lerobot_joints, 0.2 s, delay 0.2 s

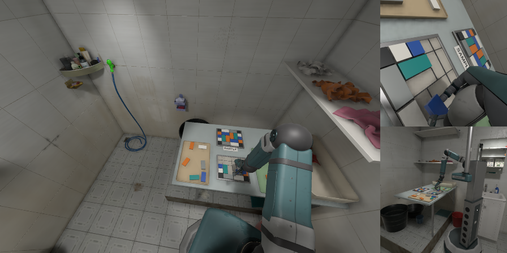R joints -13 56 117 -19 -28, 502 98 908, -6 -30 -95, 80 56 -23, 17, tips 16 24 124, 15 68 125, 7 44 67. Torso joints 840. Base. Camera 8 213 1790, 58 34 -74, 50 -86 0
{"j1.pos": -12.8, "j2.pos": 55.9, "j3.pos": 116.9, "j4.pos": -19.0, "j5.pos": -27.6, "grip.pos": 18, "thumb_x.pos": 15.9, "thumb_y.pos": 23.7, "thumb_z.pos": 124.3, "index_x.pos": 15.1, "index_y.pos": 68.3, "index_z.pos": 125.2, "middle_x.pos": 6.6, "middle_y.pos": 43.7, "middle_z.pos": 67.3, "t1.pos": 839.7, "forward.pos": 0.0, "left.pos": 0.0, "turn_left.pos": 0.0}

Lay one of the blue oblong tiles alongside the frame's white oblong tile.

{"j1.pos": -14.2, "j2.pos": 56.8, "j3.pos": 116.4, "j4.pos": -19.3, "j5.pos": -24.1, "grip.pos": 2, "thumb_x.pos": 16.7, "thumb_y.pos": 27.9, "thumb_z.pos": 123.4, "index_x.pos": 15.6, "index_y.pos": 63.9, "index_z.pos": 124.2, "middle_x.pos": 6.6, "middle_y.pos": 43.8, "middle_z.pos": 67.6, "t1.pos": 839.7, "forward.pos": 0.0, "left.pos": 0.0, "turn_left.pos": 0.0}
